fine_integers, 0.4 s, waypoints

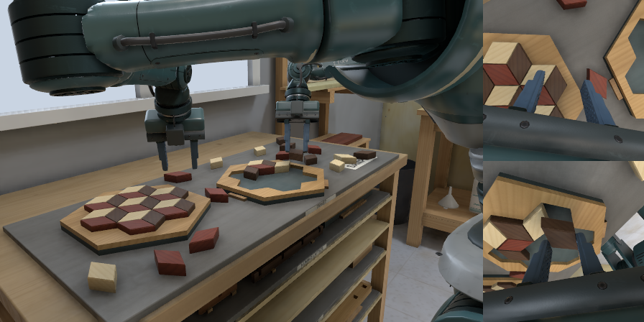R 470 -78 86, -30 32 -90, -75 -66 1, 35. L 497 247 103, 33 -19 -93, -50 -86 0, 51. Base. Camera -160 575 314, 77 -58 -28, -61 -80 -2
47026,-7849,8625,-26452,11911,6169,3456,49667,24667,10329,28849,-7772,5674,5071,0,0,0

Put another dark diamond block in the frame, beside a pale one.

46899,-7772,6838,-26356,11976,6059,1,49661,24663,10326,28849,-7773,5672,5071,-3,0,0
